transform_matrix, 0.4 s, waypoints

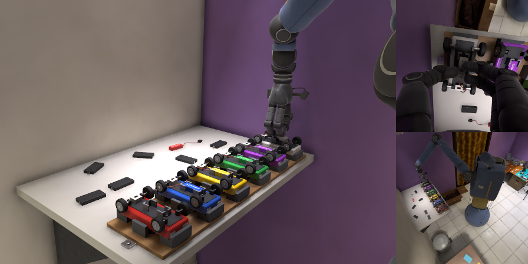R 38 -974 878, -5 3 -100, 60 80 0, 8, tips 0 -18 159, 15 10 158, -15 15 159. Base. Camera 356 109 1231, -4 -95 -31, -100 3 3
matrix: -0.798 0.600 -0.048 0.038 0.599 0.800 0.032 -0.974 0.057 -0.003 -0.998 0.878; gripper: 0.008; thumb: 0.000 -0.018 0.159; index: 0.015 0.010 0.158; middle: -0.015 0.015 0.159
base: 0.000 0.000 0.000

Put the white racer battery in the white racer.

matrix: -0.778 0.618 -0.114 0.036 0.612 0.786 0.088 -0.973 0.144 -0.001 -0.990 0.874; gripper: 0.000; thumb: 0.000 -0.013 0.157; index: 0.015 0.010 0.159; middle: -0.015 0.010 0.157
